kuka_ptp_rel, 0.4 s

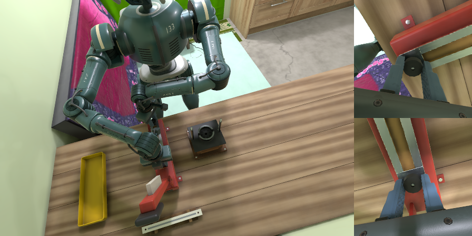R joints 84 26 -88 77 84 -88 55, 542 -129 99, 1 0 -100, 8 100 0, 27. L joints 83 -7 -91 92 83 -90 -30, 328 -125 97, 0 0 -100, 79 -62 0, 27. Torso joints 412. Base. Camera 782 -27 803, -52 2 -85, 25 96 -13

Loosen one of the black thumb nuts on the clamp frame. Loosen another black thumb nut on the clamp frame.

R: PTP_REL {A1 1.14, A2 -0.02, A3 -1.73, A4 0.13, A5 0.97, A6 0.92, A7 -46.55}
R: GRIP(22.0)
L: PTP_REL {A1 -1.56, A2 -0.18, A3 1.39, A4 -0.27, A5 -1.60, A6 -1.78, A7 46.44}
L: GRIP(22.0)
